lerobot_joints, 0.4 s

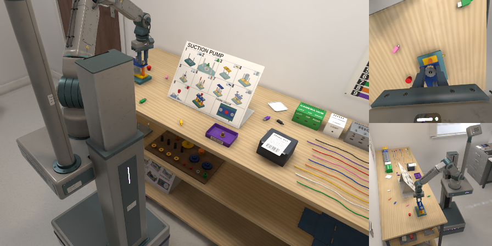R joints 48 37 -27 94 20 55 105, 278 -497 121, 1 1 -100, 11 99 1, 27. Torso joints 503. Base. Camera -739 370 751, 49 -62 -62, -75 -66 7
{"j1.pos": 47.8, "j2.pos": 36.5, "j3.pos": -26.7, "j4.pos": 93.5, "j5.pos": 19.8, "j6.pos": 55.0, "j7.pos": 104.7, "grip.pos": 24, "t1.pos": 503.1, "forward.pos": 0.0, "left.pos": 0.0, "turn_left.pos": 0.0}

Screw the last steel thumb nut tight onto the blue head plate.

{"j1.pos": 39.4, "j2.pos": 40.6, "j3.pos": -40.0, "j4.pos": 93.0, "j5.pos": 30.1, "j6.pos": 58.2, "j7.pos": 151.4, "grip.pos": 0, "t1.pos": 503.0, "forward.pos": 0.0, "left.pos": 0.0, "turn_left.pos": 0.0}
